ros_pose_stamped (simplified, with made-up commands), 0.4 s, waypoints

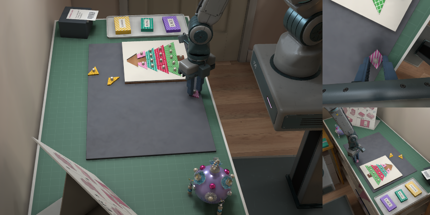R 394 46 29, 0 0 -100, -85 -53 0, 25. Camera 600 1120 924, -7 -74 -67, -100 7 3
pose: {position: {x: 0.3935, y: 0.0461, z: 0.0286}, orientation: {x: 0.874, y: -0.487, z: -0.002, w: 0.000}}
gripper: {position: 0.0255}

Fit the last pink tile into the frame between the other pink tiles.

pose: {position: {x: 0.3929, y: 0.0468, z: 0.0276}, orientation: {x: 0.874, y: -0.486, z: 0.000, w: 0.004}}
gripper: {position: 0.0075}
